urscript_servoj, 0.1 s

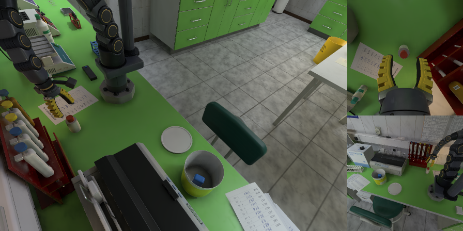R joints 74 8 30 34 108 -16 -72, 111 -249 141, 19 17 -97, 64 -76 0, 50. Camera 652 -254 644, -44 47 -76, 62 78 12
servoj([1.2943, 0.1424, 0.5279, 0.5993, 1.8796, -0.2709, -1.2563])
rq_move(111)

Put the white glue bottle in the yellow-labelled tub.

servoj([1.2936, 0.1448, 0.5247, 0.5996, 1.8764, -0.2680, -1.2530])
rq_move(116)
